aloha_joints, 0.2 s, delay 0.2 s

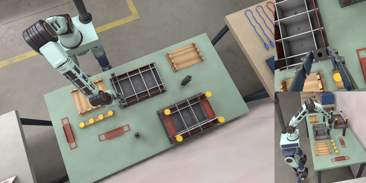R joints 12 37 23 104 14 40 -93, 521 157 964, 1 38 -92, 100 -2 0, 46. Torso joints 409. Base. Camera 723 160 2031, -20 10 -98, 38 92 2
[0.203, 0.640, 0.399, 1.807, 0.240, 0.694, -1.620, 0.33, 0.409, 0.000, 0.000, 0.000]

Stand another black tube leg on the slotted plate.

[0.208, 0.605, 0.403, 1.797, 0.241, 0.738, -1.606, 0.36, 0.409, 0.000, 0.000, 0.000]
